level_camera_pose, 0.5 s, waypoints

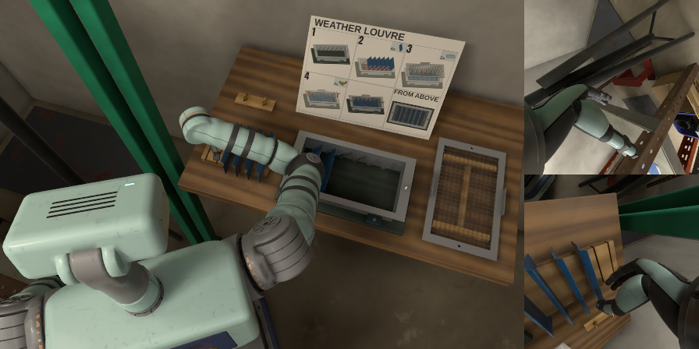R -152 1003 635, 66 65 39, -75 61 26, 29, tips 13 18 104, 18 60 106, 3 60 106. L -516 1231 378, -58 49 -65, 51 -40 -76, 81, tips 13 10 103, 18 -89 104, 3 -90 105. Base. Camera 1968, -4 89 45, 100 5 0
R462751409566565539425561526029t500500500i500500500m500500500 L371808345442549435551460424081t500500500i500500500m500500500 B500500500

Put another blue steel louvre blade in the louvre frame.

R459755410565565539424560526029t500501500
